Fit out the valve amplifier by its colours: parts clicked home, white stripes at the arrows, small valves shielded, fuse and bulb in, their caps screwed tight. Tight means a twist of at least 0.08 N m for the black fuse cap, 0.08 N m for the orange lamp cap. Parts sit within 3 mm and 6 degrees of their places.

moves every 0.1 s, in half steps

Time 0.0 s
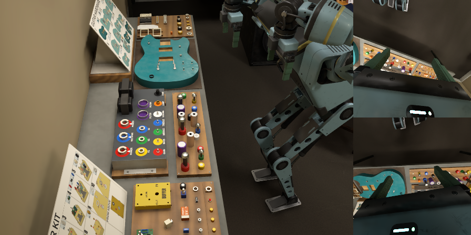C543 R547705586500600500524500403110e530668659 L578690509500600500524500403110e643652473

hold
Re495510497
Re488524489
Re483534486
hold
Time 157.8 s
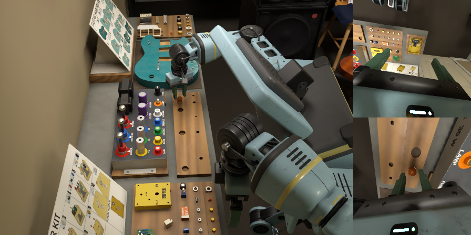C543 R493769570500600499412499453034e568709591 L526690375500600500496500400110e580652324

R501540498
R501524498
hold
hold
R500500500500500500482
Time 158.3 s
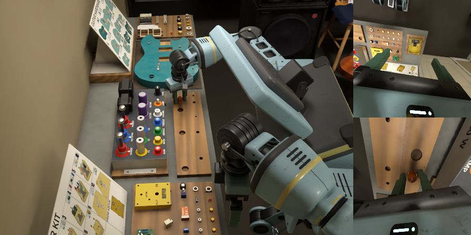C543 R493775569500600499412499453034e568711591 L526690375500600500496500400110e580652324

hold
hold
hold
R500496500
R500478500500500500493
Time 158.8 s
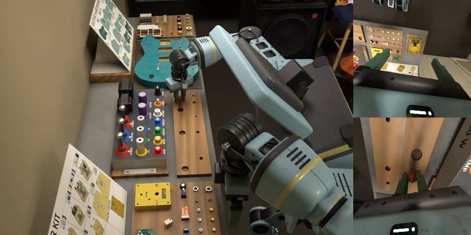C543 R493774569500600499412500453022e568711591 L526690375500600500496500400110e580652324

R498458499500498500504
R493450496500488500500
R488452492500478500500
R481458485501470498500
R473464479500468500500
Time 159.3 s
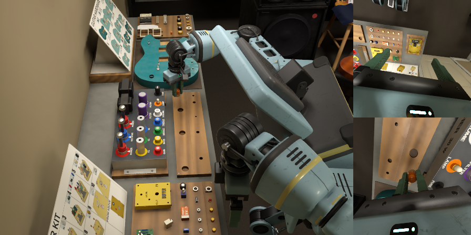C543 R490761567500600500422500437022e565708590 L526690375500600500496500400110e580652324

R468470476500468500500
R468472476500468500500
R466472475500466500500e462484485
R466476475500466500500
R464478474500468500500
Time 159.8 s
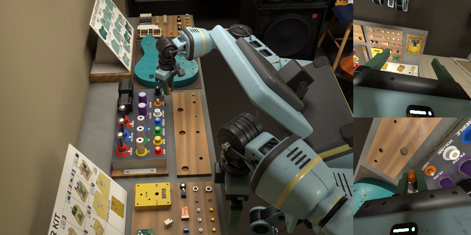C543 R481754560500600499446500416022e555705586 L526690375500600500496500400110e580652324

R464480474500468500500
R463484473500468500500
R463488473500468500500
R468502476500468500500
R476512482501470503500
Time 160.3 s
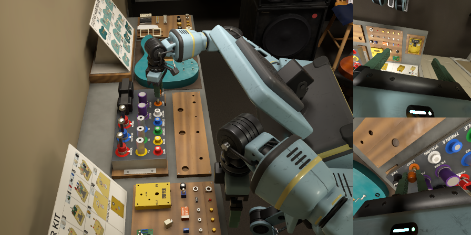C543 R471752553500600499474499403022e544704580 L526690375500600500496500400110e580652324

R489512491501480503500
R497504498
hold
hold
R502506501
R502514501
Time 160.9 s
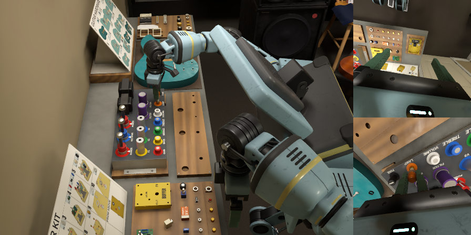C543 R470753552499600499480499402022e543705579 L526690375500600500496500400110e580652324

R502520501499500497500
R500520500
R500522500500500500500
R500520500
R500516500
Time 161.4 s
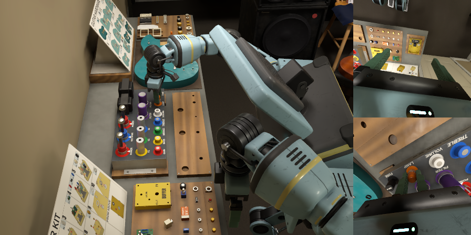C543 R470759552500600499480499402022e543707579 L526690375500600500496500400110e580652324

R500514500500508500500
R500508500500546500500
R500504500500586500500e500494500
R500504500500604500500
R500504500500610500500
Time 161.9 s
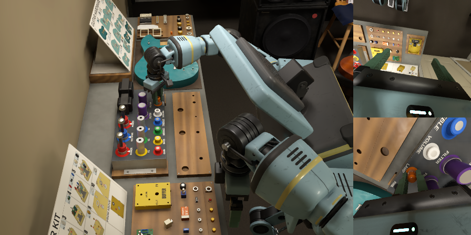C543 R470760552500600499432499426022e543707579 L526690375500600500496500400110e580652324

R500504500500610500500
R500504500502608501500
R500504500502608501500e500494500
R500504500500610500500
R500504500499610502500
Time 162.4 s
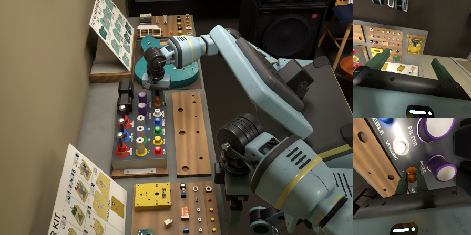C543 R470760552500600500402500521022e543706579 L526690375500600500496500400110e580652324

R500504500502610501500
R500504500502608501500
R500502500502610501500e498494499
R500502500502610501500
R500502500502610501500
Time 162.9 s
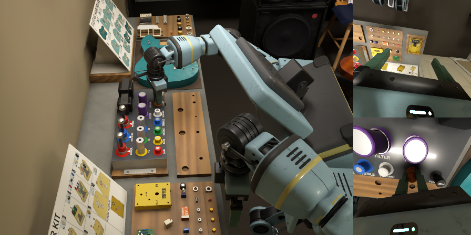C543 R470760552500600500468500595022e543706579 L526690375500600500496500400110e580652324

R500502500502608501500
R500502500502606501500
R500502500502608501500e500498500
R500502500502610501500
R500502500502608501500
